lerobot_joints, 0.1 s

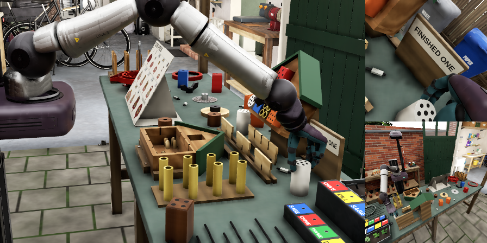R joints 26 68 9 58 32 30 -67, 731 -177 83, 0 0 -100, 95 30 0, 41, tips 15 18 124, 24 74 125, 6 74 125, -10 40 63, -21 39 57. Torso joints 784. Base. Camera 158 -1192 561, 23 92 -31, 97 -23 2
{"j1.pos": 26.3, "j2.pos": 67.8, "j3.pos": 9.4, "j4.pos": 57.8, "j5.pos": 31.8, "j6.pos": 30.2, "j7.pos": -66.7, "grip.pos": 43, "thumb_x.pos": 15.2, "thumb_y.pos": 17.7, "thumb_z.pos": 124.2, "index_x.pos": 23.7, "index_y.pos": 73.9, "index_z.pos": 125.1, "middle_x.pos": 6.4, "middle_y.pos": 73.9, "middle_z.pos": 124.8, "ring_x.pos": -9.7, "ring_y.pos": 39.9, "ring_z.pos": 63.2, "little_x.pos": -20.9, "little_y.pos": 39.1, "little_z.pos": 56.9, "t1.pos": 784.1, "forward.pos": 0.0, "left.pos": 0.0, "turn_left.pos": 0.0}

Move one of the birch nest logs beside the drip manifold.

{"j1.pos": 26.2, "j2.pos": 66.5, "j3.pos": 9.2, "j4.pos": 58.4, "j5.pos": 31.7, "j6.pos": 30.7, "j7.pos": -66.1, "grip.pos": 27, "thumb_x.pos": 17.1, "thumb_y.pos": 38.6, "thumb_z.pos": 120.1, "index_x.pos": 22.6, "index_y.pos": 62.9, "index_z.pos": 123.0, "middle_x.pos": 6.4, "middle_y.pos": 62.8, "middle_z.pos": 121.8, "ring_x.pos": -9.7, "ring_y.pos": 39.9, "ring_z.pos": 60.2, "little_x.pos": -20.0, "little_y.pos": 39.1, "little_z.pos": 54.8, "t1.pos": 784.2, "forward.pos": -0.1, "left.pos": 0.1, "turn_left.pos": 0.0}
